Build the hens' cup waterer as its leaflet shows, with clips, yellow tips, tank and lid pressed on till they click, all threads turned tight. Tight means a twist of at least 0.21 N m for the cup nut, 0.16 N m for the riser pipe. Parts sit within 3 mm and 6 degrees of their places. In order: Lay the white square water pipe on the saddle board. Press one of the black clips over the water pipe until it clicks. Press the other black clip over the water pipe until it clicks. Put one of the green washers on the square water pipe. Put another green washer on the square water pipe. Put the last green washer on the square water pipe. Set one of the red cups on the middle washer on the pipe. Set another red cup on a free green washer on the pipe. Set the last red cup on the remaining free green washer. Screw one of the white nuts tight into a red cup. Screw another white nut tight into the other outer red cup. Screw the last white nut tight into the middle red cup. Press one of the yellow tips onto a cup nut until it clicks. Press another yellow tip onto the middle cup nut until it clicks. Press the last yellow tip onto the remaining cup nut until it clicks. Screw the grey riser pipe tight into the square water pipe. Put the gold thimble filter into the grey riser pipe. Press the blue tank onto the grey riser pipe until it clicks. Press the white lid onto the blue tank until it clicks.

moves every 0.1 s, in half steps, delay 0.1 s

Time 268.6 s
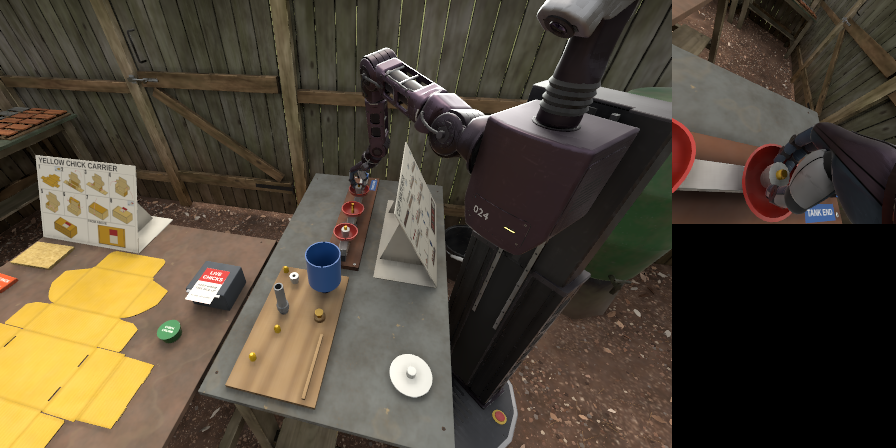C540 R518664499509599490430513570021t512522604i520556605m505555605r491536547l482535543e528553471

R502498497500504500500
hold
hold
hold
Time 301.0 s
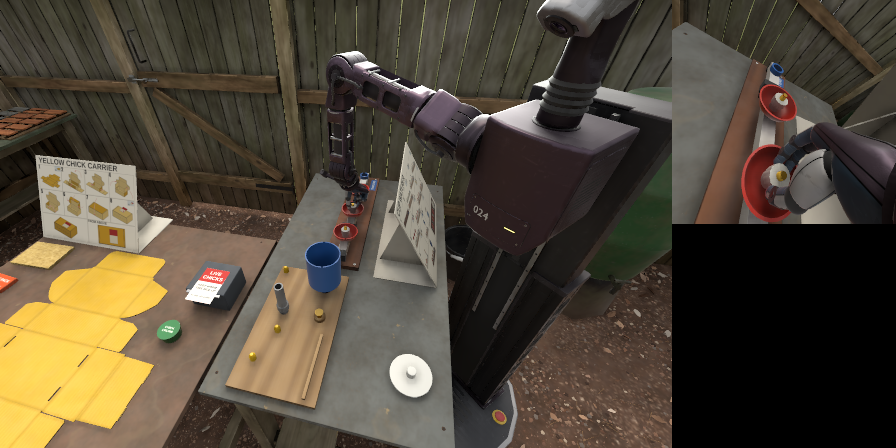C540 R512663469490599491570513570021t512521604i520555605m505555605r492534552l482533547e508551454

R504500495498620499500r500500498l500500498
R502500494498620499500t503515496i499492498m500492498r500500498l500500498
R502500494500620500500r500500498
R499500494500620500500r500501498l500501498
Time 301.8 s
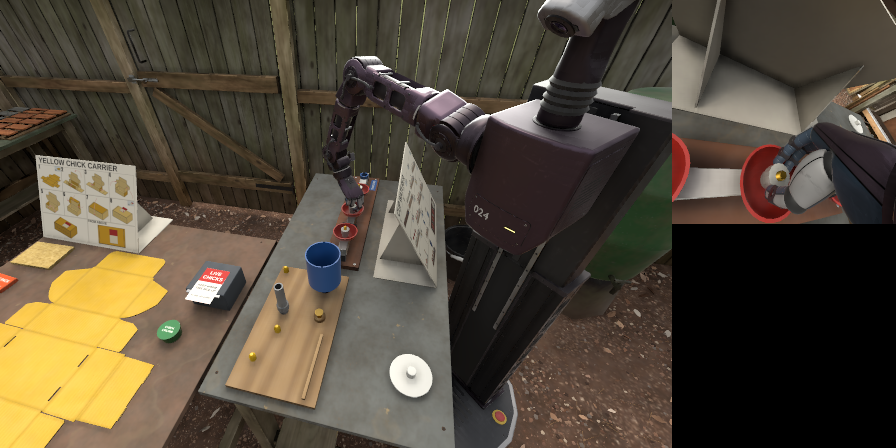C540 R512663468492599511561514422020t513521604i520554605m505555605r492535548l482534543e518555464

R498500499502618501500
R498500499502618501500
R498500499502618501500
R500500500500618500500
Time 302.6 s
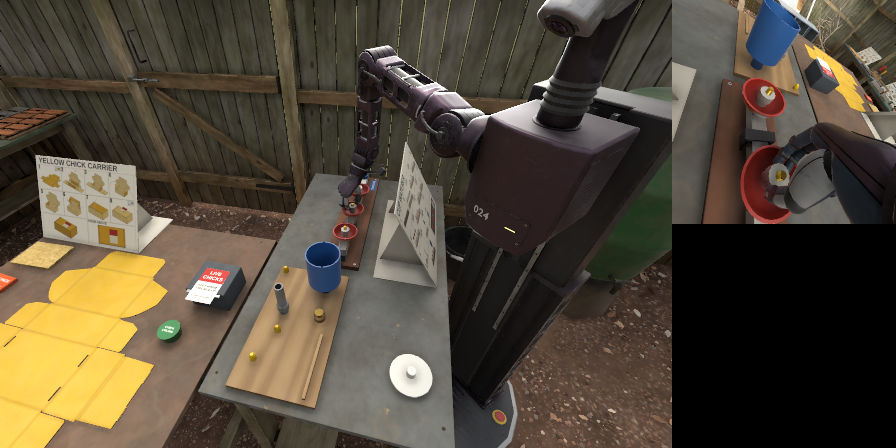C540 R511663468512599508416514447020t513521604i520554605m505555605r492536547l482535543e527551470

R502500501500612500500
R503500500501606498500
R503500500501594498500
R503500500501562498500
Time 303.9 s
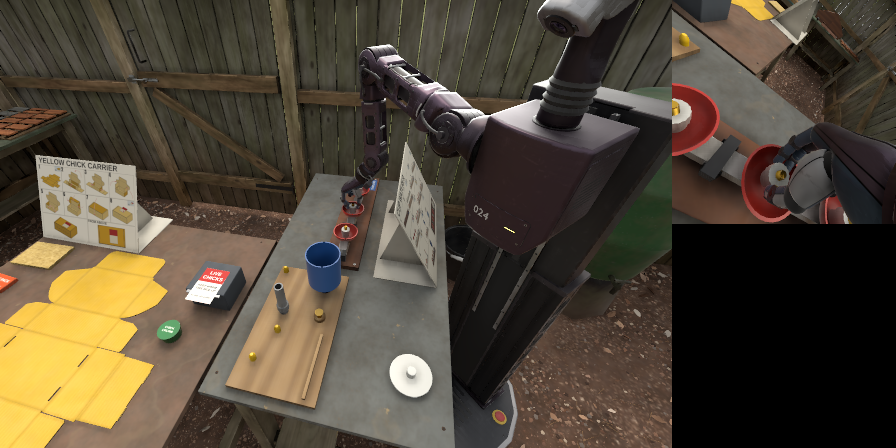C540 R512663469514599496406514531023t514520605i520556606m506556606r492536547l482535543e528550470

R498498493500400500500i499507499m500507500r500498503
R498498496500392500500t499498500i500504499m500504500r500499505l500499503e496506499
R500500497500390500500r500499504l501498505
R502500494498388499500i500499500
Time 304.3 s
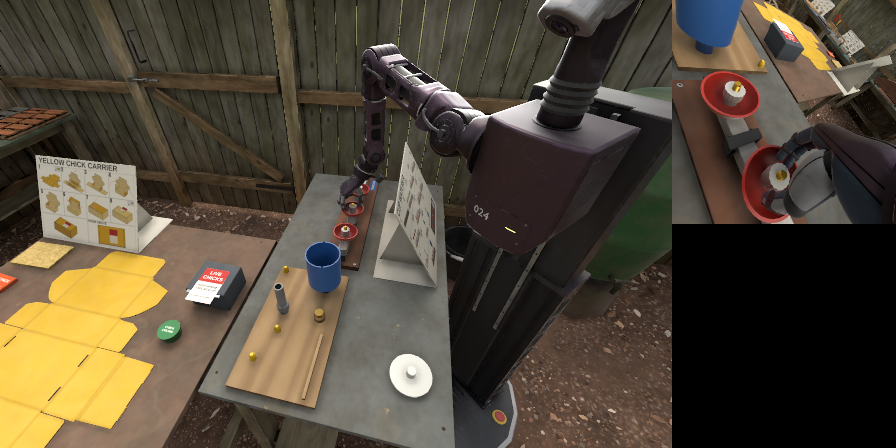C540 R511663468513599505406514468036t513515605i520563605m506563606r492534550l482535544e529551470

R502500494498386499500r500500502l500500502
R504500495500382500500m500499500r500500502l500500501
R504500495500380500500l500500501
R505498496501380498500r500500502l500499502
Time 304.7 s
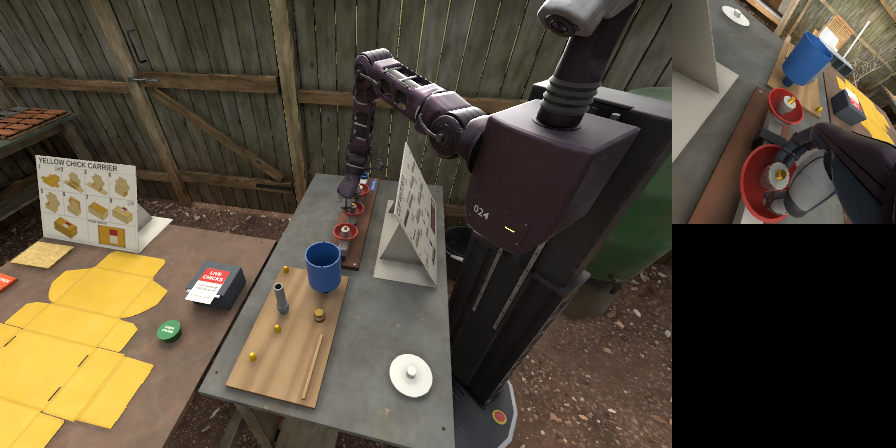C540 R511663468505599513458514410035t513515605i520563605m506563605r492534553l482534548e524553468

R505498496500382497500l500500501
R504500498500382497500l500500501
R504500498500380500500r500500501
R503498500500380500500
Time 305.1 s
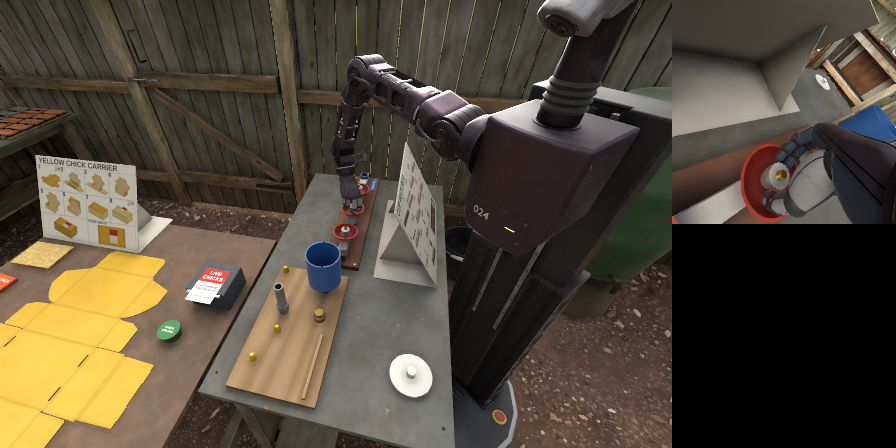C540 R512663468495599513540514409034t513515605i520563605m506562605r492534555l482533549e520555466

R503498500500382500500
R503498500501380498500
R501498498500382500500
R500498500500380500500
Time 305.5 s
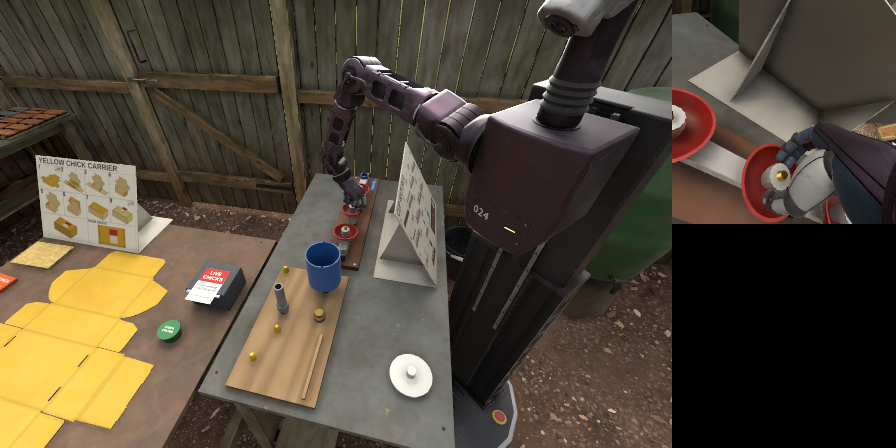C540 R512663468487599504594514470034t513515605i520563605m506562605r492534555l482533550e516555463

R500500500500382500500e472488471
R500500500501382498500
R500498500501380498500
R500498500500382500500
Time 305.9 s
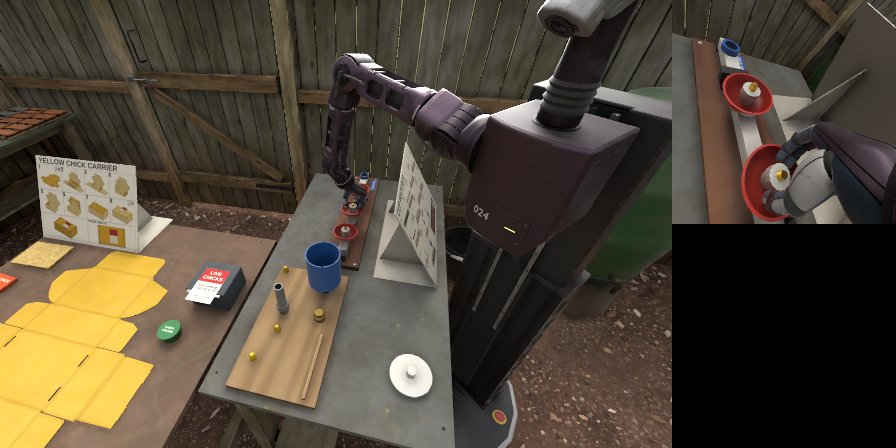C540 R512663469489599493585513551034t513515605i520563605m506562605r492534555l482533550e511552457

R500498500500382500500
R498498499499392502500
R497500498499402502500
R498500499499434502500
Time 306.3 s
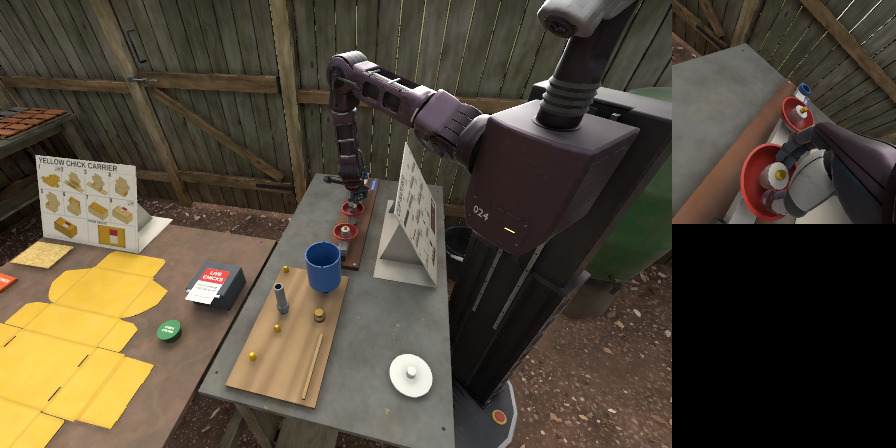C540 R512663468498599487521514597034t513515605i520563605m506562605r492534555l482533550e509551454

hold
R498498499502494501500
hold
hold
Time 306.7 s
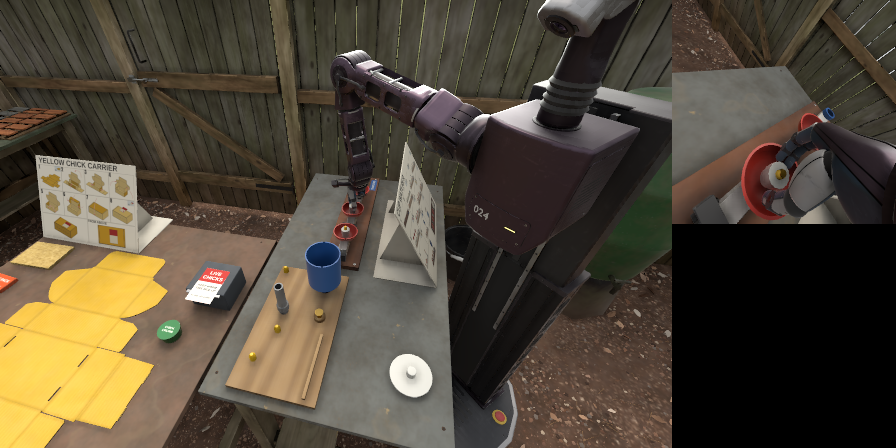C540 R512663468501599486492514599034t513515605i520563605m506562605r492534555l482533550e510551456

R501500498t500505500i500496500m500495500
R501500498500502500500
R501500498500506500500t500505500i500496500m500494500
R501498498500512500500t500504500i500496500m500495500
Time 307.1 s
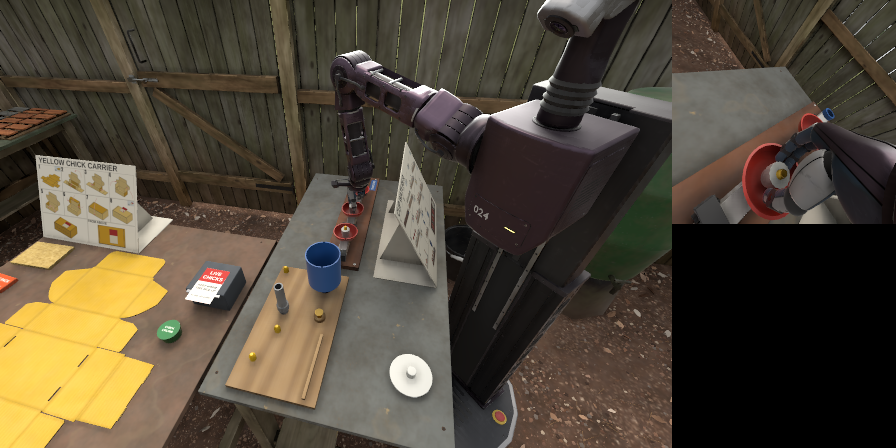C540 R512663468501599486492514599028t513519605i520560605m506559606r492534555l482533550e510551456

R501498498500528500500t500504500i500496500
R501498498500550500500t500505500i500496500m500499499
R501500498500580500500t500504499i500499500m500497499
R504500498501604498500t502510497i499497499m499495498r500500498l501500499
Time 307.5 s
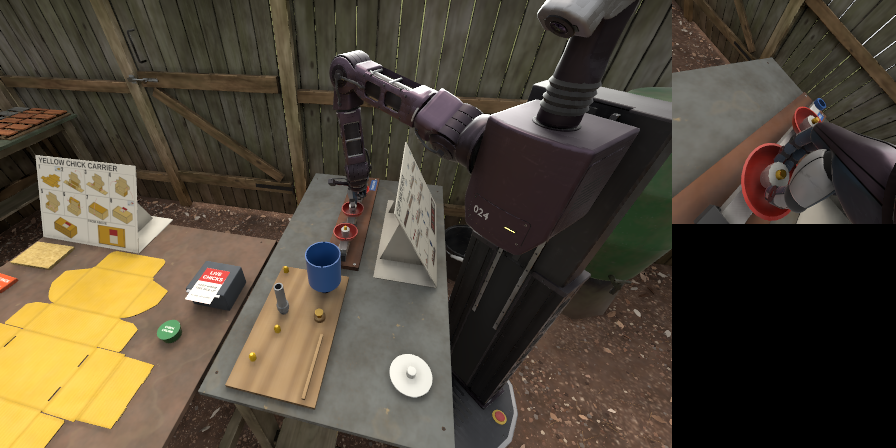C540 R512663468498599486512514598022t512521605i520556605m506556606r492534555l482533550e510551455

R502500497502616501500t504516495i499495498m499492497l501500498
R502500497502620501500i499494498r500500497
R502498497500620500500t504516496i499493499m500493498l500500498
R502498497498618499500r500500498l500500498
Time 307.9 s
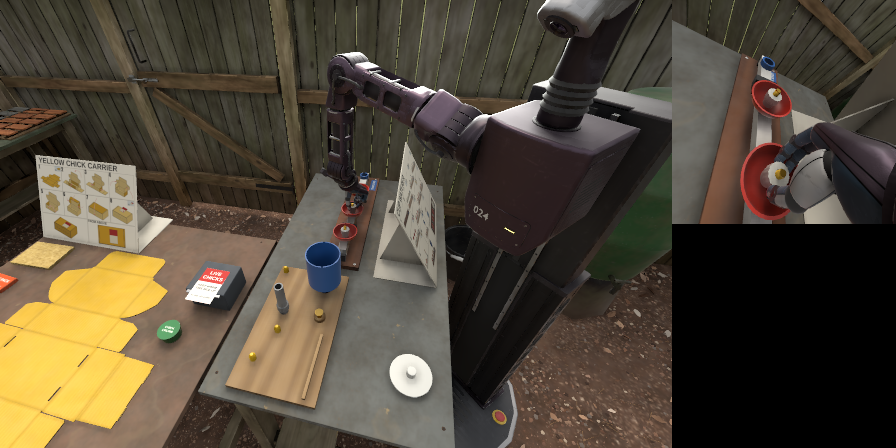C540 R512663468489599492577514562020t511522604i520556605m505554605r492534553l483533548e509551455

R502500497500618500500r500500498
R501500498500618500500i499493498r500500498l500500498
R501500498500620500500
R501500498499620502500r500500498l500501498
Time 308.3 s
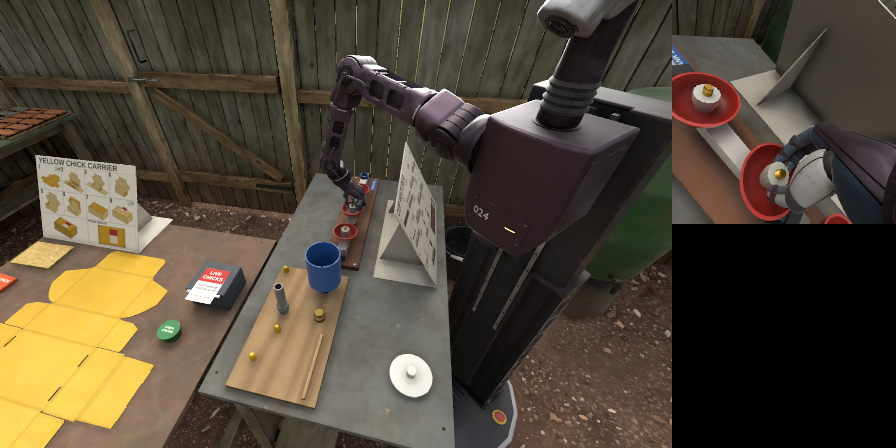C540 R512663468487599503598514484020t511522604i520556606m505554605r492534551l482533546e515554461

R501500498500620500500
R501500498500618500500
R501500498500618500500t504515496r500501498l500501499
R501500498500618500500
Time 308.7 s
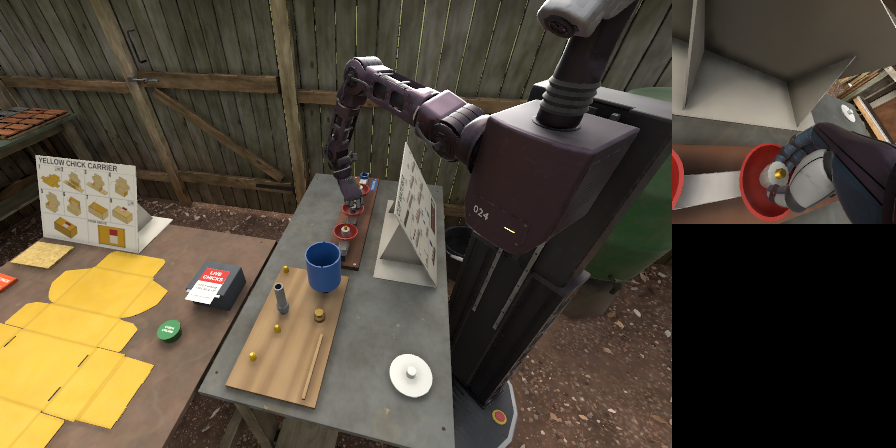C540 R511663468493599512553514416020t512522604i520556605m505554605r492533549l482534544e519555465

R501500498500618500500
R501500498500620500500
R503500500500620500500r499501499l500500499
R503498500500618500500
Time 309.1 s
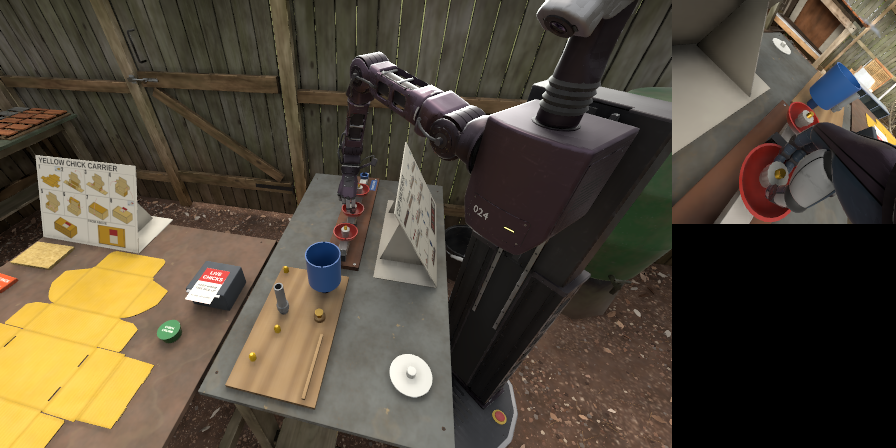C540 R511663468504599513473514405020t513522605i520556605m505554605r492534548l482535543e523554468

R503500500501616498500
R503500500501616498500
R504498498500612500500e512492504
R504498498500612500500
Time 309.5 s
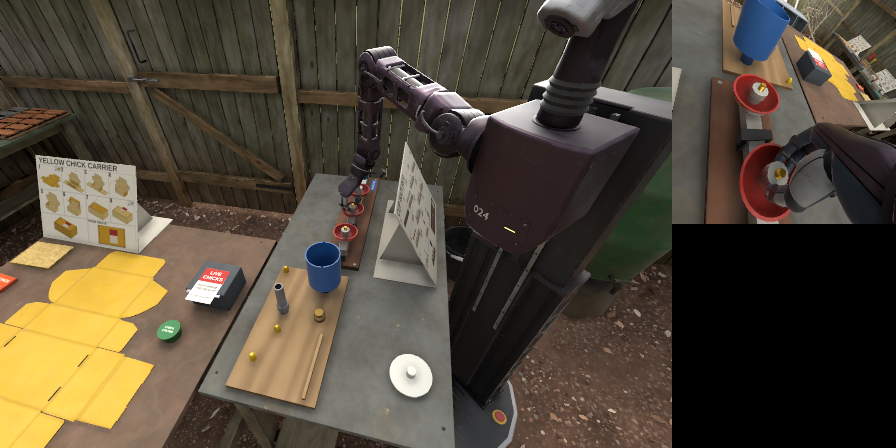C540 R511664469512599506412514455020t513522605i520556605m505554605r491535547l482535543e528551470

R503500500501606498500
R502500497501596498500
R505500496501562498500
R502500497501526498500
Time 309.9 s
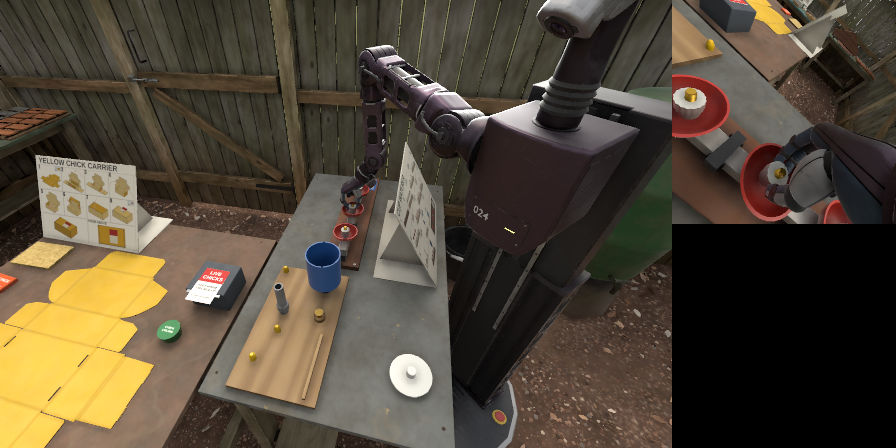C540 R511663469513599496405514527020t513522605i520556605m505554605r491535547l482535543e527551469

R501498496500506500500
hold
hold
R501500496500498500500t501510498i499495499m500496499
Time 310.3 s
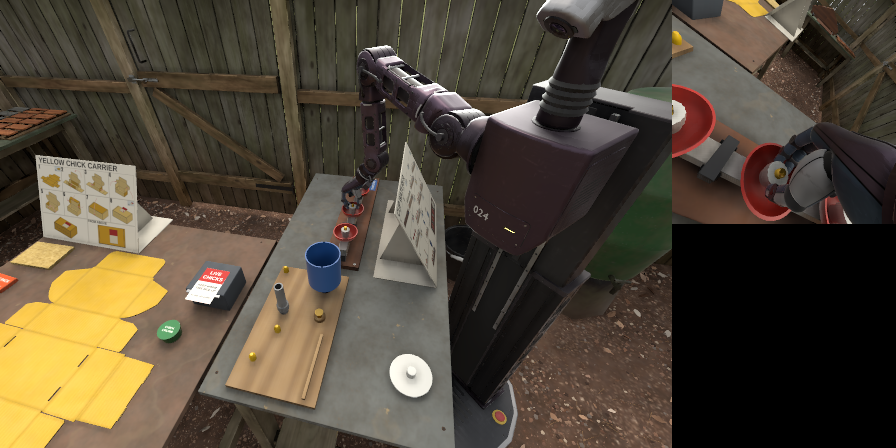C540 R512664469513599495409514538020t513522605i520556605m505554605r491535547l482535543e527551469

R501500496500492500500t500502500i500499500m500499500
R501498496500474500500t500498500i500502500m500502500
R498500496501450498500t500496500i500504500m500504500
R498500496500422500500t500493500i500507500m500509500r500500501l500500501
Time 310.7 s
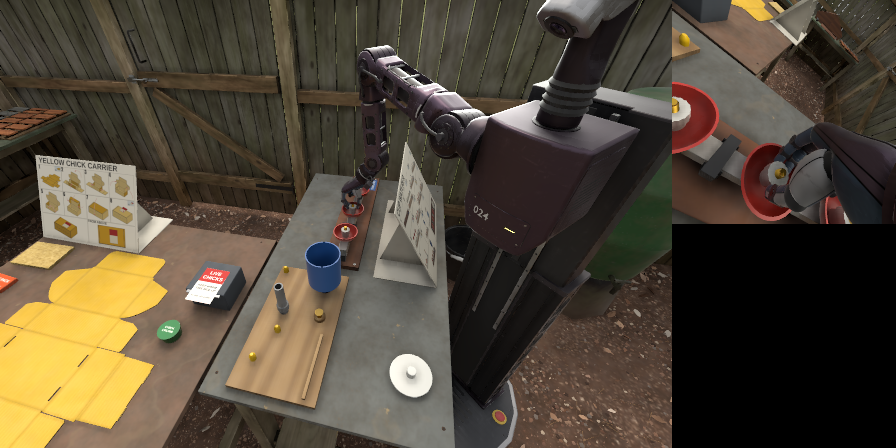C540 R512663469513599496406514531022t513521605i520557606m505555606r491535547l482535543e527551469

R499498494500402500500m500509500r500498503
R502498497500392500500t500497500i500502500m500505500r500499505l500499503
R502500497501388498500l501498505
R502500497501386498500m500499500r500500502
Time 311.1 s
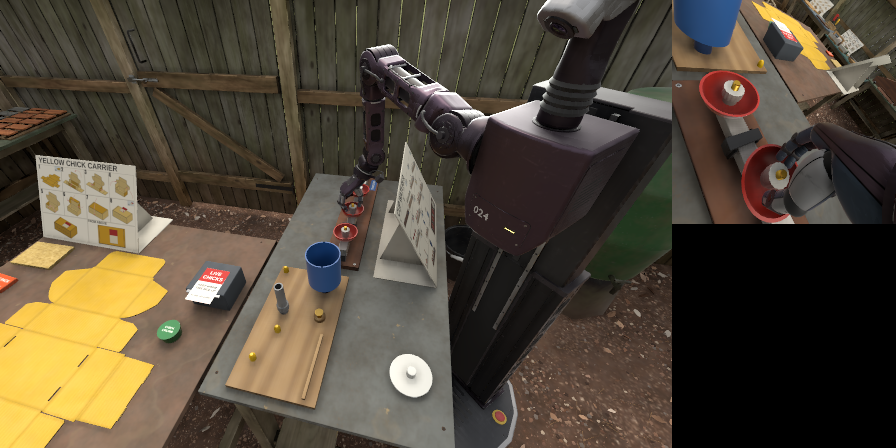C540 R511663468513599504406513469036t513515605i520564606m505564606r491534550l481535544e528551470

R502500494500382500500r500501503l500500503
R503500492498384499500t500501500l500500501
R504500495500382497500r500500502l500500501
R505498496501382498500
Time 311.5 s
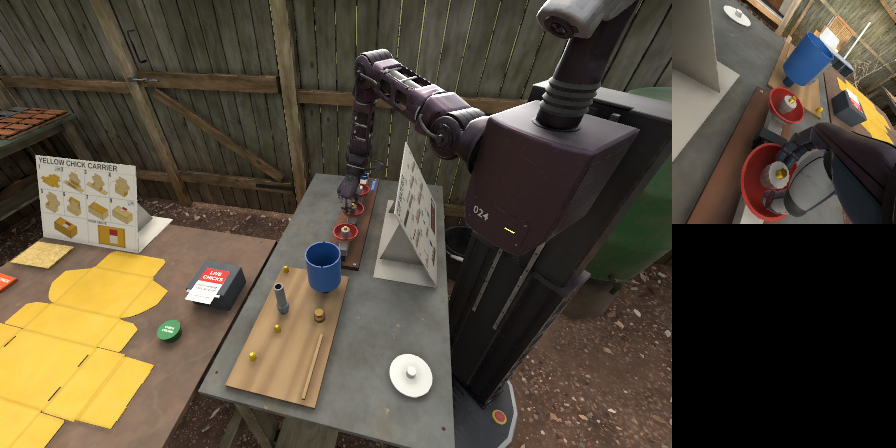C540 R511664468505599513458514410035t513516605i520563606m505563606r491535553l482533548e524553468

R507500498500382500500r500500501l500500501
R504500498498382499500r500500501
R503500500500384497500l501500501
R503498500501382498500
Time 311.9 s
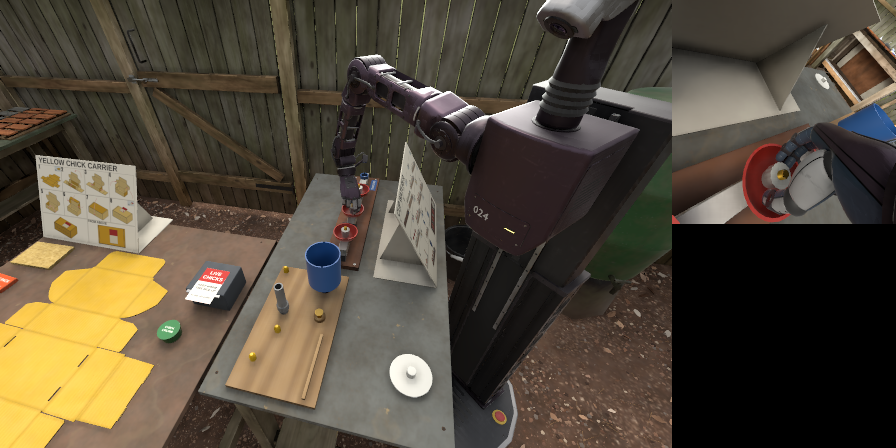C540 R512664468494599513539514409034t513516605i520563606m505563606r491534555l482533549e520556466

R504498498500382500500
R503498500500382500500
R502498501500384500500
R502498501500384500500
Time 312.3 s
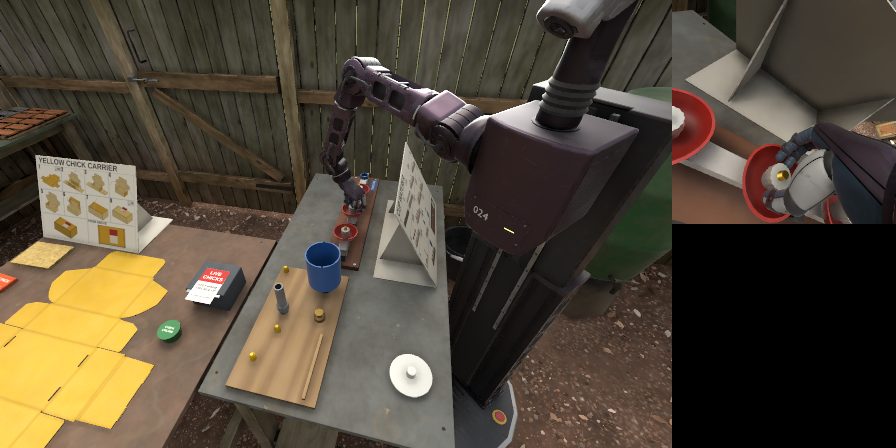C540 R512664468487599504594514468034t513516605i520563606m505563606r491534555l482533550e517555463

R500498500500382500500
R500498500503382500500
R500498500502384501500
R500500500500384500500
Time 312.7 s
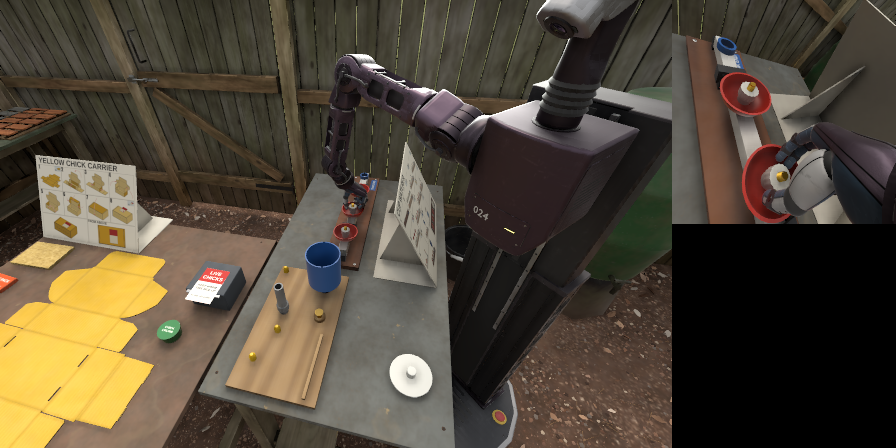C540 R512664468488599494587514548034t513516605i520563606m505563606r491534555l482533550e512552458

R500500500500384500500
R498500499500394500500
R498498499500408500500
R497498498500438500500
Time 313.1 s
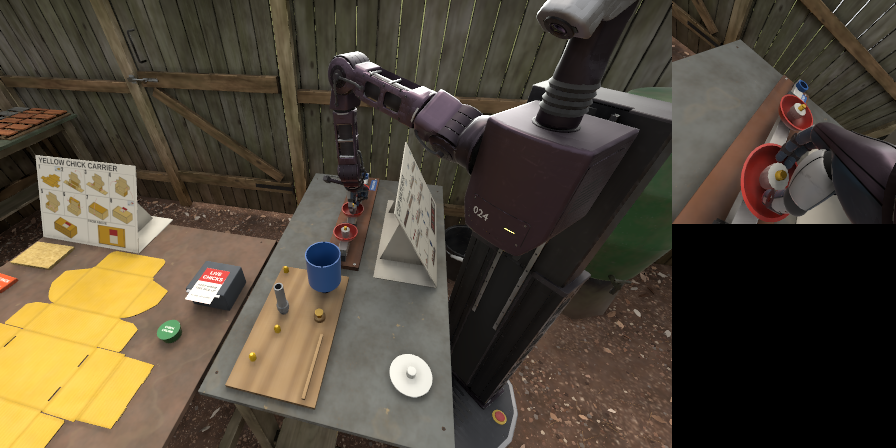C540 R512664468497599487526514596034t513516605i520563606m505563606r491534555l482533550e509551455

hold
R498500499500494503500
hold
R501500498500500500500
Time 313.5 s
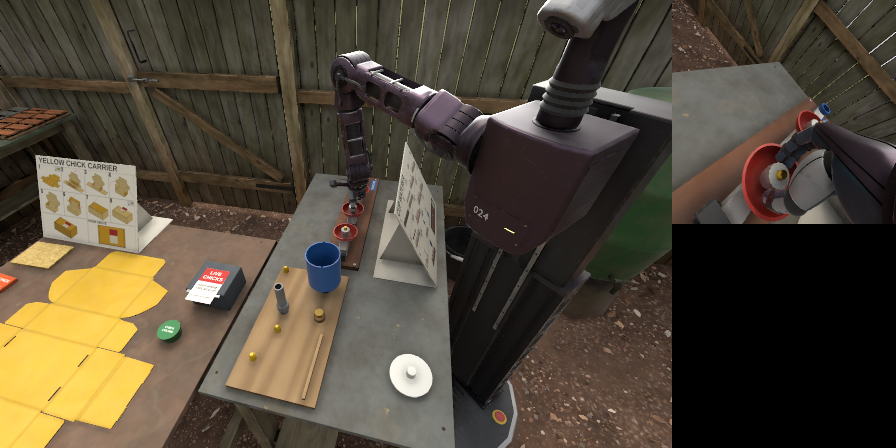C540 R512664468500599486499514599034t513516605i520563606m505563606r491534555l482533550e511551456

hold
hold
Rt500506500i500494500m500494500
R500498500500502500500
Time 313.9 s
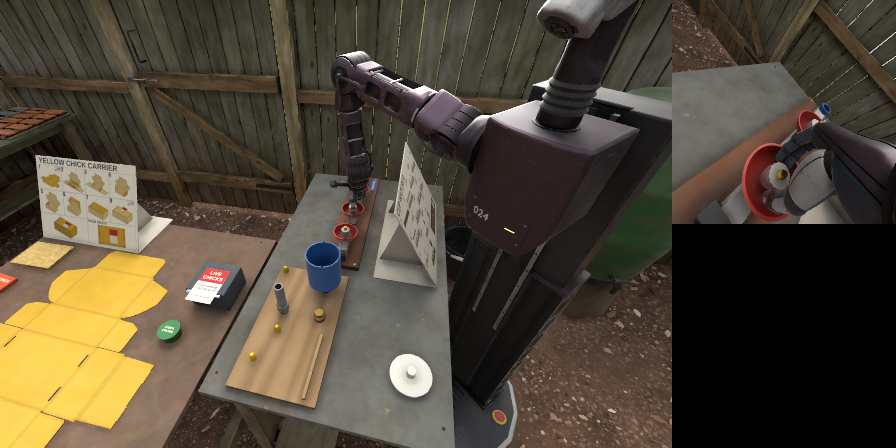C540 R512664468500599486499514599034t513516605i520563606m505563606r491534555l482533550e511551457

R501498498500504500500t500506500i500494500m500494500
R501498498500510500500t500501499m500497499
R501500498500530500500t500505499i500497499m500498499
R503500500502552501500t501510497i499495498m500496498r500500498l500500498
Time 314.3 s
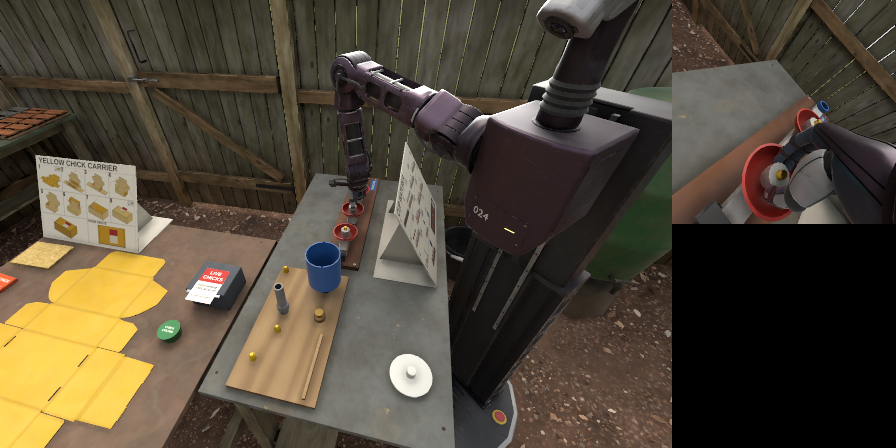C540 R512664468500599486504514599024t513520605i520557606m505557606r491534555l482533550e511551456

R504498498502578501500t501515496i499494498m500495498
R502498497500600500500t502512497m500497499r500500498
R501498498500612500500t503512497i499494499m500497499r500500498l501500498
R501498498500614500500t504514496i499493498r500500498
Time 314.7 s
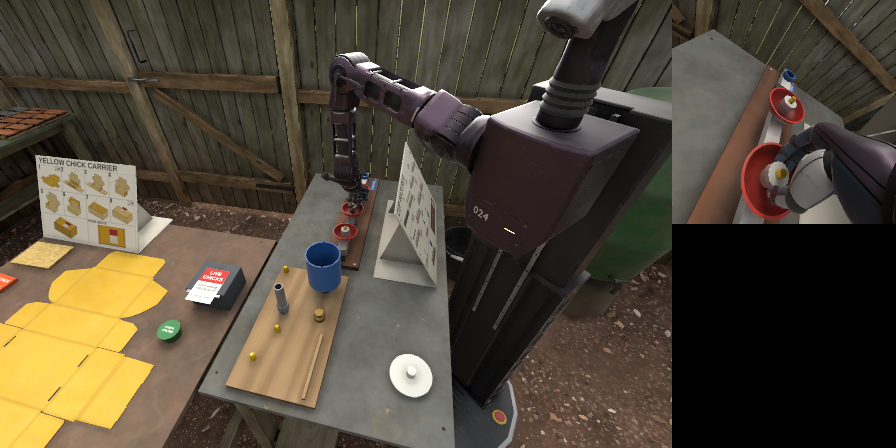C540 R512664468492599489559514580020t511522604i520556605m505554604r492534553l482533548e509551455

R502498497500614500500t505514496r500500498l501500498
R502500497500614500500r500500498l500500498
R501500498500616500500r500500498
R501498498500614500500
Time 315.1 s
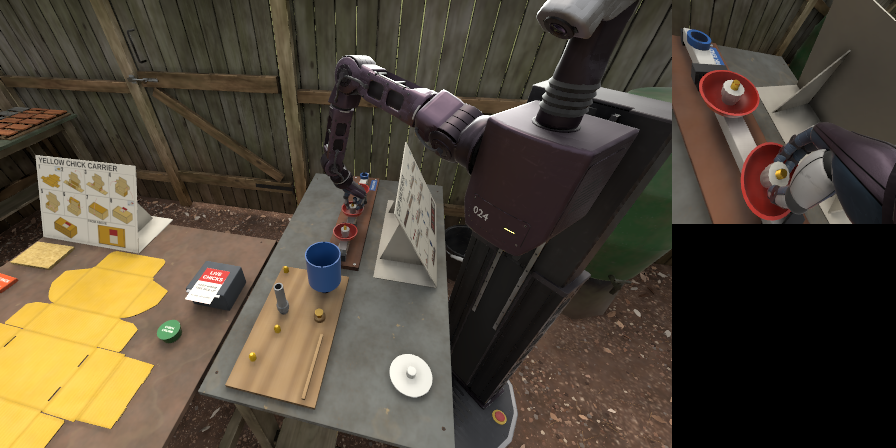C540 R512664468486599499598514512020t511523604i520556605m505554604r492534551l483533546e513553459

R501498498500614500500t506514496r500501498l500500498
R501500498500614500500
R501500498500614500500
R501498498500614500500t505513497i499492498m500496499r500501498l500501499
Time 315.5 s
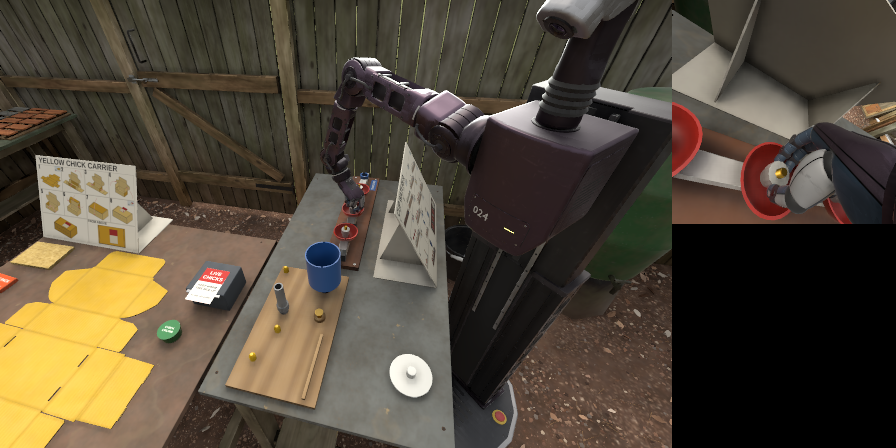C540 R511664468490599509576514437020t512523604i520556605m505555604r492535549l482533544e517556464

R501498498502616501500
R501498498502616501500
R501498498500614500500
R503500500500614500500
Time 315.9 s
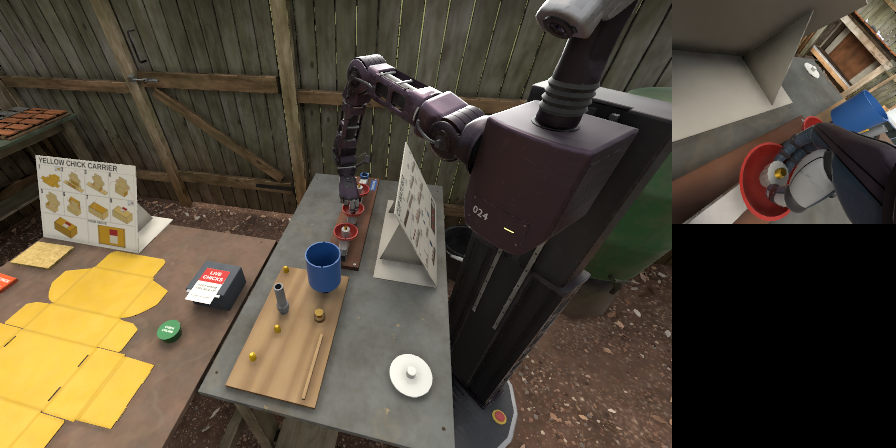C540 R511664468499599514506514401020t512523604i520556605m505554605r492536547l482534543e521555466

R501500498500616500500
R501498498502616501500
R501498498502616501500
R503498500500614500500e518490509
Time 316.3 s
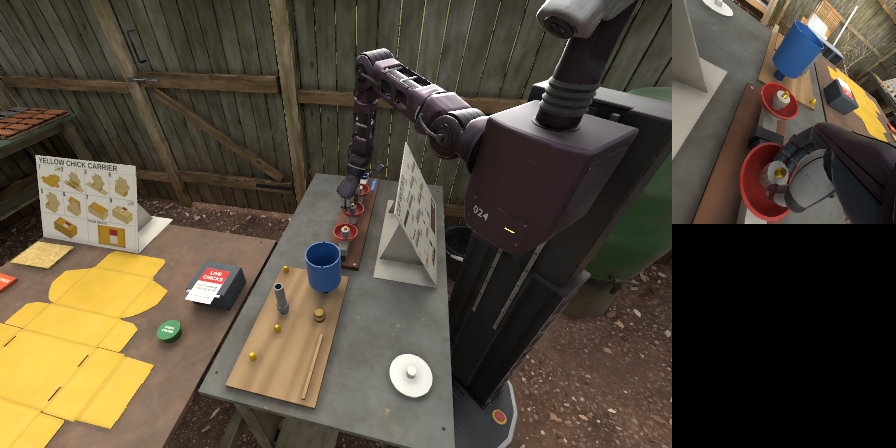C540 R511664468509599511432514428019t513523604i520556605m505554605r492536547l482534543e526553469

R504500498500614500500
R502500497500612500500
R502498497500604500500
R504498498500588500500
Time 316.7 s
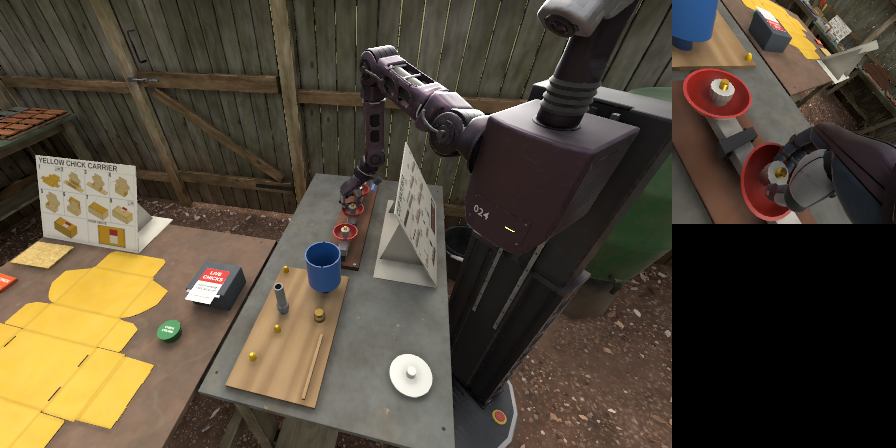C540 R511664469514599500401514499019t513523604i520556605m505554605r492536547l482534543e528551470

R502500497501556498500
hold
Rt504511497m500499500l500501500
R501498496500500500500t503509498i498493499
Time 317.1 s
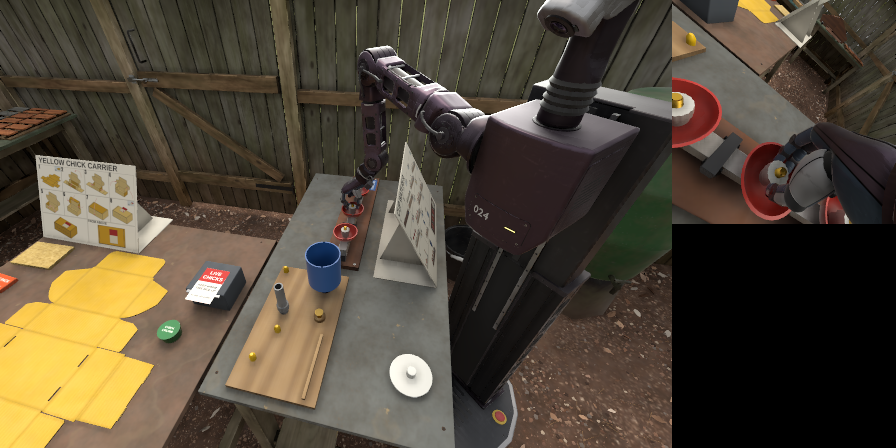C540 R512664469514599496406514531019t513523604i520556605m505554605r492536547l482534543e527551470

hold
Rt502504499i499496499m500499500
R501500496500496500500t500501500i501500500l500499500
R501500496500484500500t500498500i501502500m500502500
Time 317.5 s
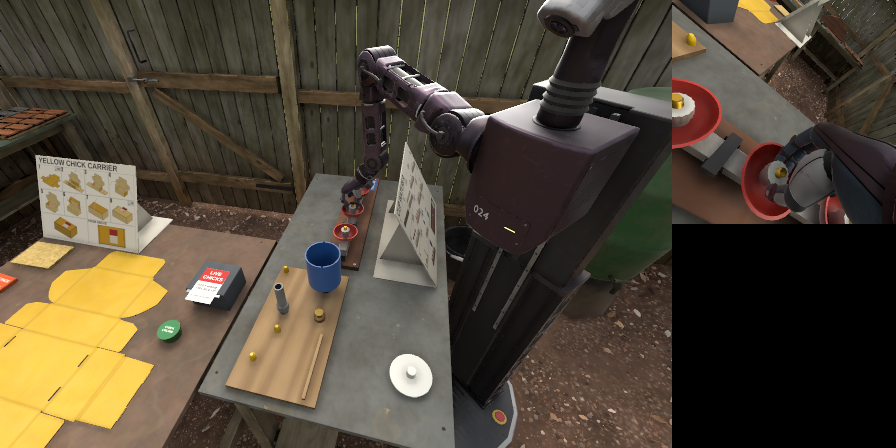C540 R512664469513599496406514531021t513522604i520557606m505554605r492536547l482535543e527551470

R499500494500464500500t500496500i500504500m500504500
R498498496500438500500t500494500i500506500m500508500r500500501l500500501
R498498496500412500500i500504500m500508500r500497503l501499502
R500498497500398500500r500498505l501499505
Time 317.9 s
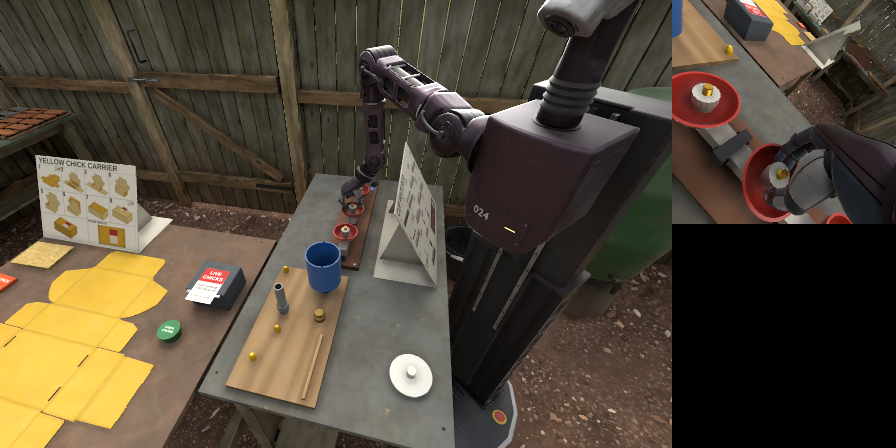C540 R511664468514599500401514499031t513518605i520562606m505560605r492535547l481534543e528551470

R502500497500394500500m500501500r500499503
R504500495501390498500i500499500r500500502
R502500494501388498500r500500502
R502500494498386499500l500500501
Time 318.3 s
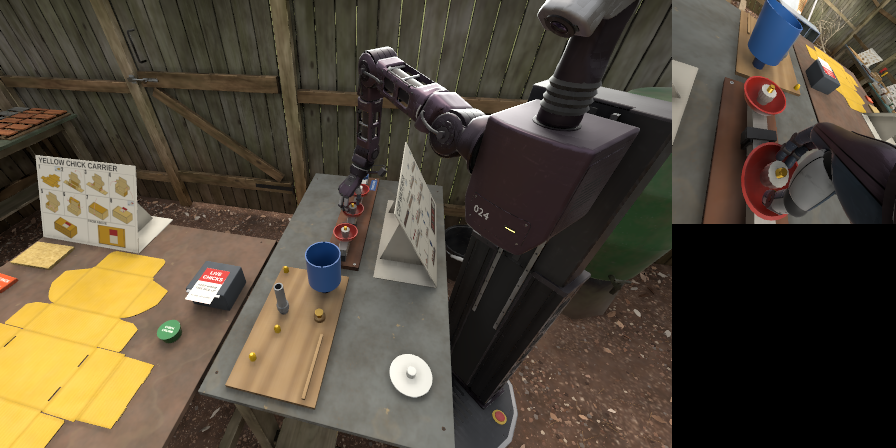C540 R511664468510599510429514431034t513516605i520563606m505563605r492534552l482533548e528552470

R505500494498386499500r500500502l500500501
R506500495501386498500r500500502l500500501
R505500496501386498500l500500501
R504498498500386500500l500500501
